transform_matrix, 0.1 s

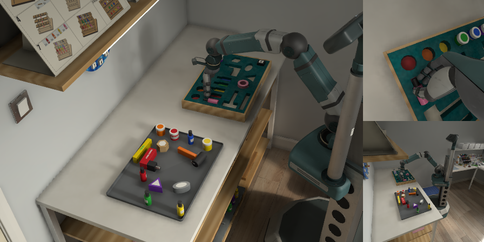R 603 200 74, -38 40 -83, 69 -48 -55, 19, tips 15 30 124, 22 64 126, 4 64 125. Base. Camera -615 1258 1338, 60 -45 -66, -63 -77 -6
matrix: 0.618 0.688 -0.381 0.603 0.781 -0.479 0.401 0.200 0.093 -0.546 -0.833 0.074; gripper: 0.019; thumb: 0.015 0.030 0.124; index: 0.022 0.064 0.126; middle: 0.004 0.064 0.125
base: 0.000 0.000 0.000

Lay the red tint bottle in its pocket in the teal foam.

gripper: 0.018; thumb: 0.015 0.029 0.124; index: 0.022 0.063 0.126
